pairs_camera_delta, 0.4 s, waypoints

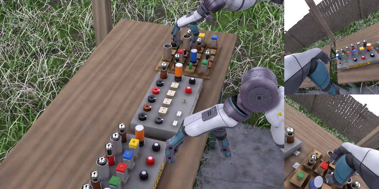R 210 -256 1926, 1 79 62, -95 -19 26, 44, tips 21 26 153, 33 90 154, 9 90 155. L 150 153 1035, 2 79 61, 100 -2 -1, 119, tips 22 14 152, 30 -130 154, 6 -130 154. Base. Camera 1062, -2 -79 -61

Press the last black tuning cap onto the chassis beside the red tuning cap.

R: position x=+2 y=+10 z=+58 rotation rx=-0.4 ry=+0.2 rz=-0.2 grip=+1 thumb thumb_x=+0 thumb_y=+0 thumb_z=+0 index index_x=+0 index_y=+0 index_z=+0 middle middle_x=+0 middle_y=+0 middle_z=+0 | L: position x=+0 y=+1 z=+0 rotation rx=+0.0 ry=+0.0 rz=-0.1 | base forward=+0 left=+0 turn_left=+0.0
